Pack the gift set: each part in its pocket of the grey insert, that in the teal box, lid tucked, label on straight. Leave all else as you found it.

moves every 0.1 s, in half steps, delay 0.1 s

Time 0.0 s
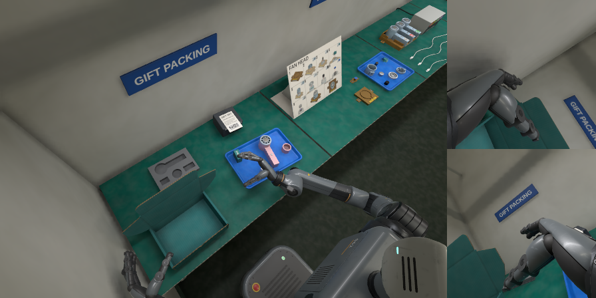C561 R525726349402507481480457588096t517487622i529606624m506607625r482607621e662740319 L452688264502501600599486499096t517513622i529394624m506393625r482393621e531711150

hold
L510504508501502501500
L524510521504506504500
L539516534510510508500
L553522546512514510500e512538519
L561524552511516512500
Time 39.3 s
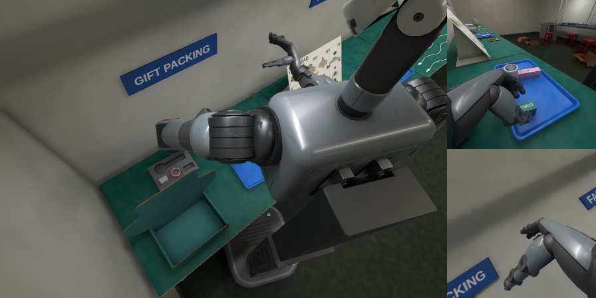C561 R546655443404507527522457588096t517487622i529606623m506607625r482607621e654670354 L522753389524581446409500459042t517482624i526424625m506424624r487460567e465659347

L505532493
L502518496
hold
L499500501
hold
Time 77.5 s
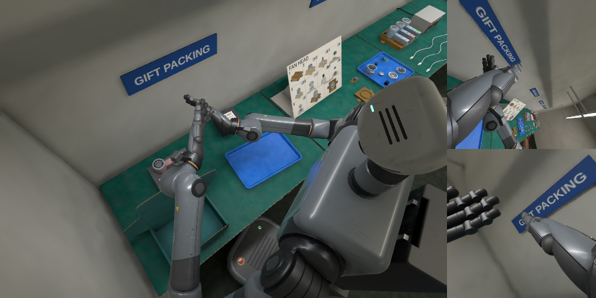C561 R477680372410507456457460581028t558603574i533643597m506652601r478644597e616694377 L503643351586478545542480411028t558397574i533357597m506347601r478356597e486679222

R449546503474500483500i500501498 L476502495477522513500
R446550503471500480500i500501498 L475502493475524514500
R446550503471500480500i500502497 L476502492477524516500
R449550503473502479500t499500500 L476502492475524514500
R452548503473502479500i500503497 L476502495475524514500
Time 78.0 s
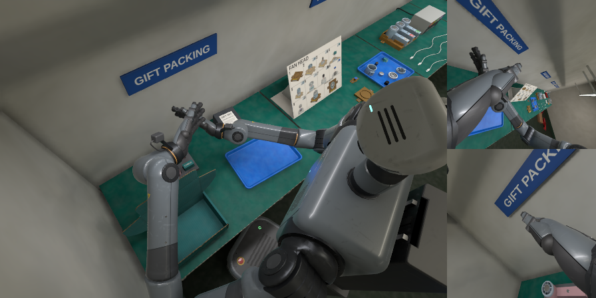C561 R462693373413510452452491587027t559603574i533640600m506653601r478644597e604700369 L496644348596499527525464410028t558397574i533357597m506347602r478356597e476670228

R456548502471502477500 L476504495475524514500
R457548504473502476500i500503497e445510445 L475504496472524514500
R462546505474504475500i500502497e449502468 L476504497472522514500
R464542505477506475500e451498479 L477504499472522514500
R470540506479506474500e457494488 L476506497471522513500
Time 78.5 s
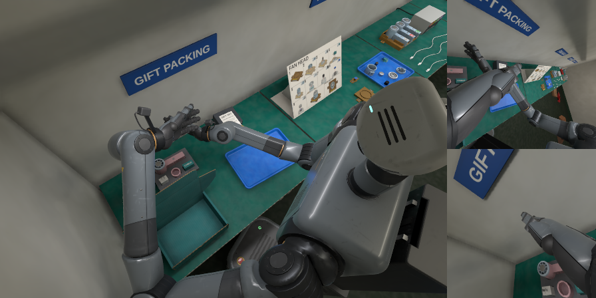C561 R450706374414516451455524586028t558603574i533643597m506653601r478644597e589704354 L490646346599516503512444418028t558397574i533357597m506347602r478356597e467659239

R473536506477506472500i500501498e459490499 L475508499471520513500
R478532506479506471500i500501498e463490510 L475508499471520513500
R481530506482508471500i500501498e465488518 L473508500470520511500
R484528506482508471500e468486524 L472510501468516510500
R487528506482508471500e467484530 L473512503467514511500e495452551
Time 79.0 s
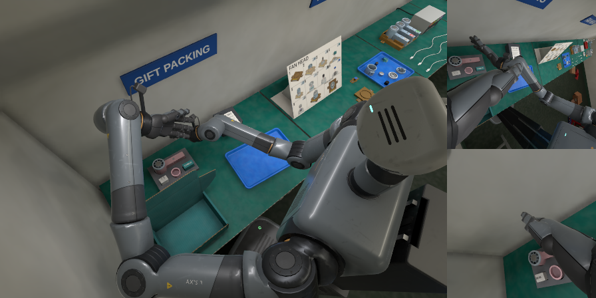C561 R443716375417528452471552580027t558603574i533640600m506653601r478644597e578702355 L482649345595523479504424435028t558397574i533357597m506347602r478356597e463648254

R491526505482510471500e469482531 L470516506466512510500e496438549
R495524507484512471500e472480531 L467516506466508507500e499434550
R500524506484514471500e474480531 L464518508464500505500e505440550
R506522503486516472500e477480531 L465520513464494505500e510446553
R511518503487518474500e483482529 L465522515466488504500e515460552
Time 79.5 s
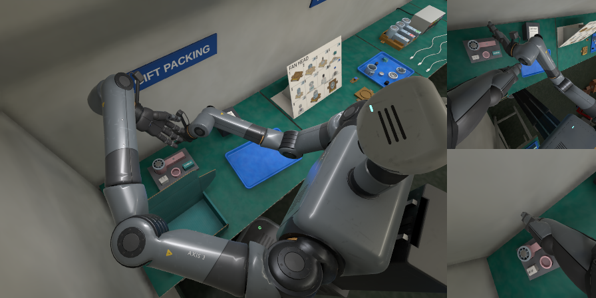C561 R442724377421542455496570572027t558603574i533640600m506653601r478644597e569697363 L473654346592519466506407464028t558397574i533357597m506347602r478356597e462632268

R518518502489520473500e486484526 L465524518469482504500e515480549
R528516501491522473500e492486524 L465532518471478504500e516496545
R533518500494522476500e499488523 L462542518474474507500e516500542
R531534499494522478500e499488525 L461552519480472510500e514504533
R528548499495520480500e497486527 L461560519485470513500
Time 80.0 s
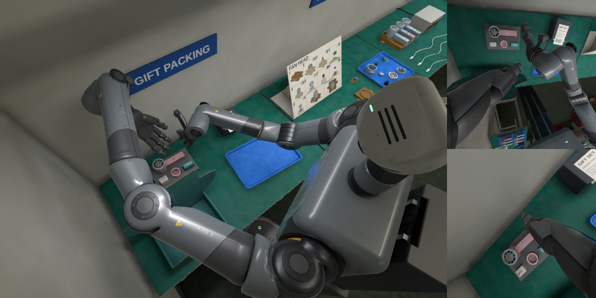C561 R449730378425557467528573563027t558603574i533640600m506653601r478644597e567693370 L463663352597516480515401494028t558397574i533357597m506347602r478356597e467627281

R518552499495514486500e496486522 L461568519488468516500
R508546500e496490517 L461574519493468520500
R503526500e500494508 L462576515500470521500
R503508500501500499500 L467578514503470524500
L470578511506470524500
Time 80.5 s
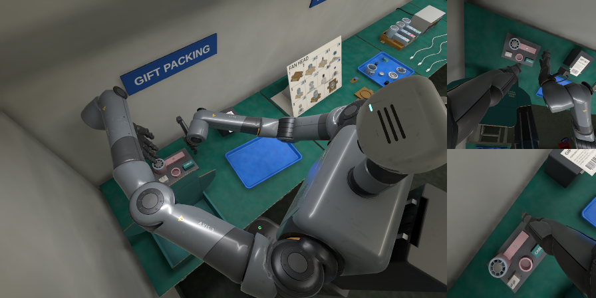C561 R452741378427562472539572558027t558603574i533640600m506653601r478644597e566690375 L452683358595531507530405507028t558397574i533357597m506347602r478356597e468632283

R500498497 L473578511509472524500
L474578510510472526500
L475580512510472526500
L475582512510474526500
L477584513511474527500
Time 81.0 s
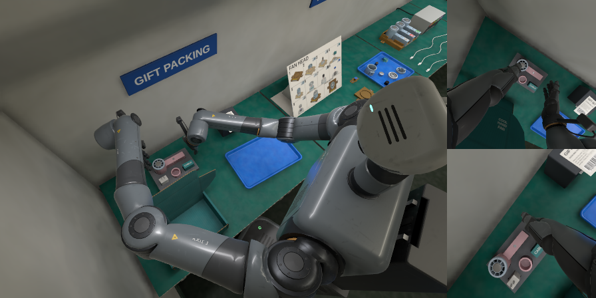C561 R452741378427563472539571558027t558603574i533640600m506653601r478644597e566690375 L444705362580550533549414510028t558397574i533357597m506347602r478356597e464639272

L478590512511474527500
L478596512510474526500
L480598510510476523500
L484596509508480520500
L490580507505486514500
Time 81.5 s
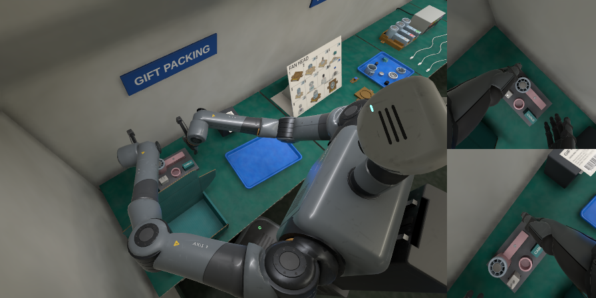C561 R452741378427563472539571558027t558603574i533640600m506653601r478644597e566690375 L437731366557562554565426515028t558397574i533357597m506347602r478356597e465649267

L496558504504492507500e512526513
L499530501503496503500
hold
hold
hold
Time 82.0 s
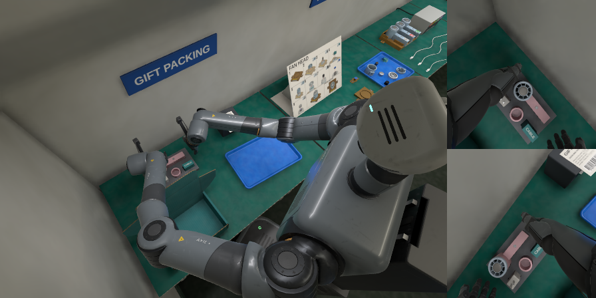C561 R452741378427563472539571558027t558603574i533640600m506653601r478644597e566690375 L436742367551563558568429517028t558397574i533357597m506347602r478356597e467655270

hold
Le495478510
Le493458520
Le494454527
Le499456531
L497498500e503458533
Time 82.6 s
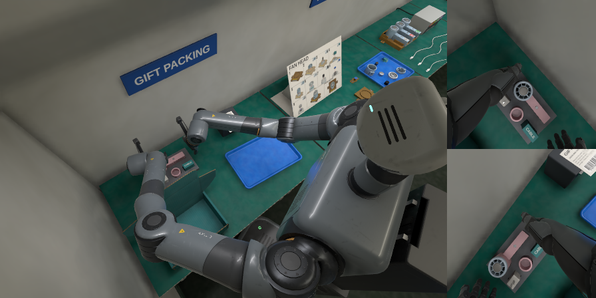C561 R452741378427563472539571558027t558603574i533640600m506653601r478644597e566690375 L436742367551563559568429517028t558397574i533357597m506347602r478356597e466648273

Le507462531
Le510466534
Le512470537
L500498500e513476535
Le511482527
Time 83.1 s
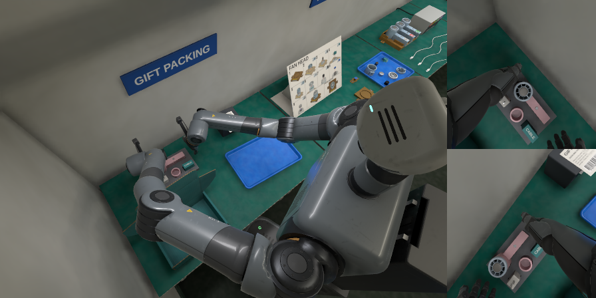C561 R452741378427563472539571558027t558603574i533640600m506653601r478644597e566690375 L435742367551563559568429517028t558397574i533357597m506347602r478356597e468639282

hold
hold
hold
R496518498e494494505 L503514503
R492534497e487488509 L505528506
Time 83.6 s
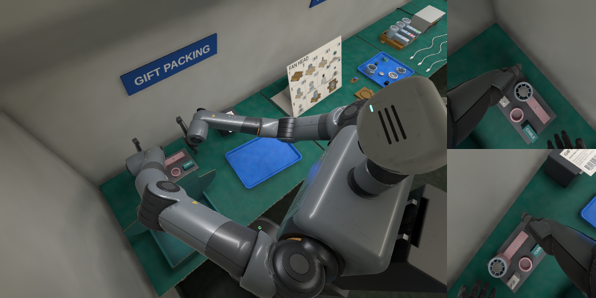C561 R452741378427563472539571558027t558603574i533641599m506653601r478644597e566690375 L435742367551563558568429517028t558397574i533357597m506347602r478356597e470636286

R492540500e485486511 L505536506
R494538500e487486509 L504534504
R490524495e486488505 L511524506
R489510491e483488502 L514510509
R486500488e482488501 L515502511
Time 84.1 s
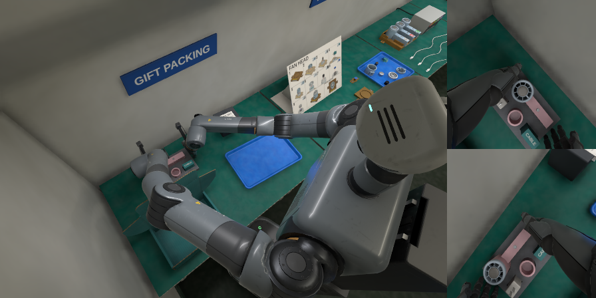C561 R450750377427563472539571558027t558603574i533641599m506653601r478644597e562687377 L437749369551563558568429517028t558397574i533357597m506347602r478356597e472644288

R488500490r500501499e483488499 L514500509
R490498492m500500501
Rm500500501r500499501 L507500505r500501502
Rm500499502r500498503 Lr500503505
Rm500497504r500497503 Lr500502503
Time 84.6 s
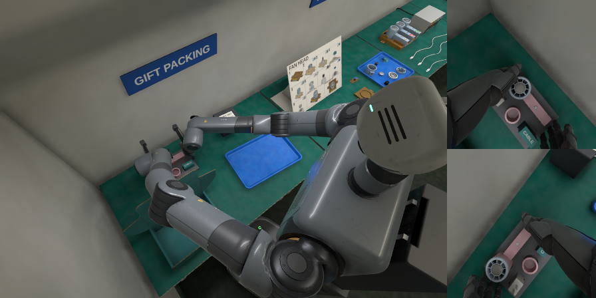C561 R448751376428564472540571558029t558603574i533641599m506655598r478648593e559684377 L439750370551564558568429518029t558397574i533357597m506345599r478353593e473644290

Rm500496505r500497504 Lm500503503r500503504
Rr500496504
R496494496m500495505r501495505 L507498505m500503503r500504505
R496474496r501494506e502492514 L507478505m500503504
R494450497m500496504e500480530 L507452505
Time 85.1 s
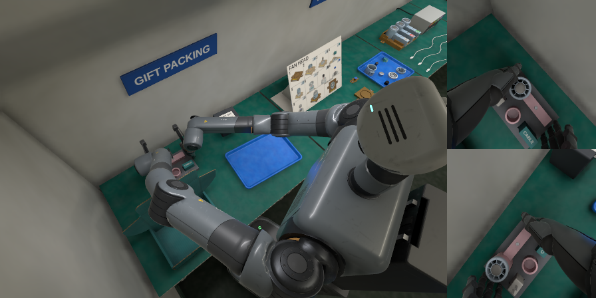C561 R448751376428564472540570559028t558603574i533641599m506655599r478646594e559684377 L439750370551564558569430518029t558397574i533357597m506346600r478354595e473643290

R495426494m500496505r501493507e498468540 L507428505501502499500
R496412490497502503500m500496505r501493508e498468537 L508416503501504499500m500504504r501504504
R494406484497510503500r501492508 L503410500503512497500m500503503r501504504
R491408478497518503500m500496505r501492508 L500410497502520496500m500504504r501505504
R487408474498524504500r501494506e478472509 L499410496502526496500r500504503
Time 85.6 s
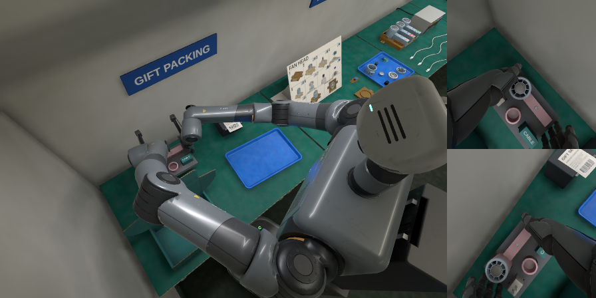C561 R448735376428564474542570558028t558603574i533641599m506654601r478645595e559677386 L439734370551565557570430516029t558397574i533357597m506347601r478355596e469627286

R486408472498528504500m500496505r501494507e470462508 L499412496502530496500r501505504
R487408471498530504500m500497504r501493508 L500412497502530496500r500503502
R490410471498530504500m500497503r501491510e462460500 L503412497502530496500r500504502
R494408473498526504500m500496504r501494508e464456503 L509412498502528496500r500502500
R500408476498522504500m500495505r501493508e473456506 L517412498502524496500r500502500
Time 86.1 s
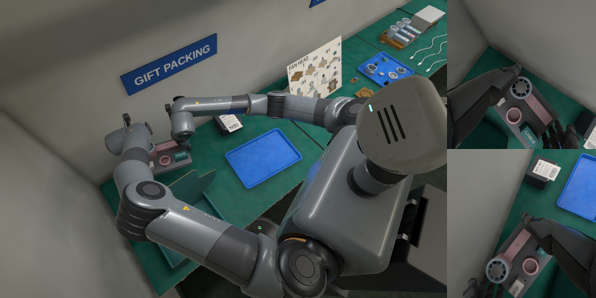C561 R447712371424564493555570546028t558603574i533641599m506654600r478646595e551668388 L436710367563565542572430500028t558397574i533357597m506347601r478355597e466617278

R512410484498514504500m500496504e486452518 L531414499503516494500r500502500
R526414493498504504500m500498501e503456530 L541416501502506496500m500504504r500504503
R546424506499490501500m500504496r500503497e528476540 L548424502500492497500m500499499r500502503
R554430515499480501500i500502497m500505494r499505495 L558430507500480497500m500497497r500500502
R550430522499474501500r499505495 L553430511500474500500r500500502
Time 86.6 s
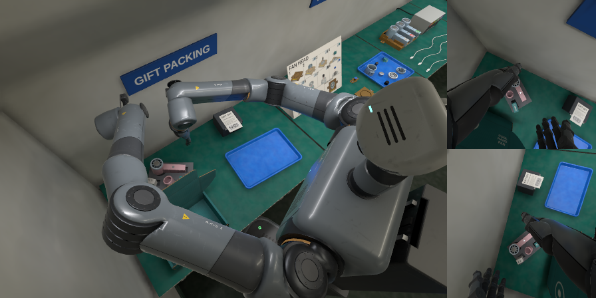C561 R452686368422563500558571540024t558603574i533641599m506647609r479639602e550657394 L444686366569564535570429491027t558397574i533357596m506350604r478358596e468604271

R538424524500472500500m500504496 L543424512500472500500e533426489
R527422524500472500500 L532422511501472499500r500499500e537432493
R519424524500472500500 L523424514500474500500
R510436520500478500500m500503496 L516436512500480500500
R505452514500484500500m500503496 L511452509500486500500
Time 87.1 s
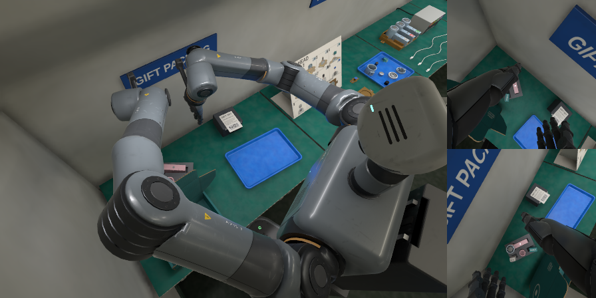C561 R462666373424563481546572553026t558603574i533640600m506651604r478644597e559650403 L455665370557563552570429509028t558397574i533357596m506347602r478356597e477585268

R501474507m500502497 L504476504e503494494
Rm500503496 L500492503
R499500501 L497500500
hold
B499500500
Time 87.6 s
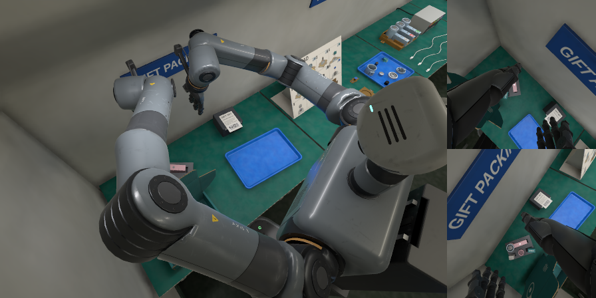C561 R463659375426563475542571556026t558603574i533640600m506651604r478644597e560647405 L456659371554563555569429513028t558397574i533357596m506347602r478356597e479582267

B492500504
R501500499 B478500510
B463499517
B451499522
L516488482501498501500 B446499523
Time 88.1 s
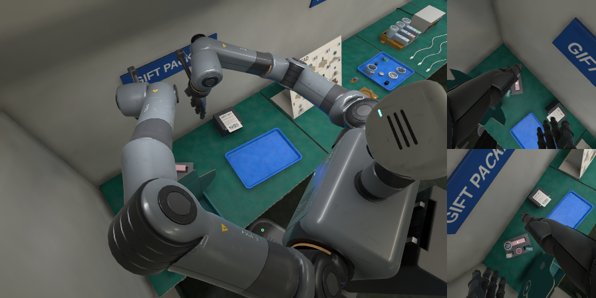C561 R466661369427563473541572556026t558603574i533640600m506651604r478644597e565647399 L459660365553563556568429516028t558397574i533357596m506347602r478356597e486582259

B445499522
R512494495 B450499521
B460499517
L484514515 B474500511
R478514515
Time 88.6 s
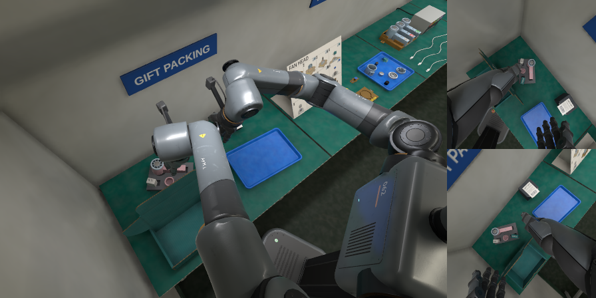C561 R488658341429562468535571560026t558603574i533640600m506651604r478644597e578646383 L481657337547563562568430521028t558397574i533357596m506347602r478356597e512582237

hold
hold
hold
hold
hold
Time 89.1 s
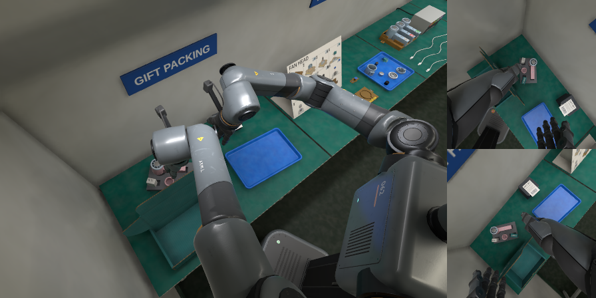C561 R486660342430563467536572560026t558603574i533640600m506651604r478644597e580647382 L479659337547563561567429522028t558397574i533357596m506347602r478356597e515582235

hold
hold
hold
hold
R498494474 L500494476500502500500
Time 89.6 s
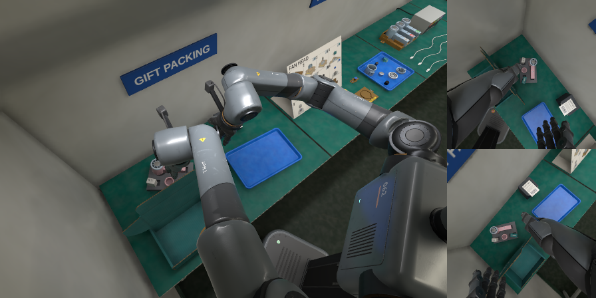C561 R487660342429563467536572560026t558603574i533641599m506651604r478644597e580647382 L480659337547563561567429522028t558397574i533357596m506347602r478356597e515582235

R495492447500502500500e472482485 L495490450
R489490426500504500500e463474477 L486488429500504500500
R486492413500504500500e453472467 L483492416500506500500
R485498409500506500500e452470462 L484498411500508500500
R489506410500506500500e454476458 L489506413500506500500
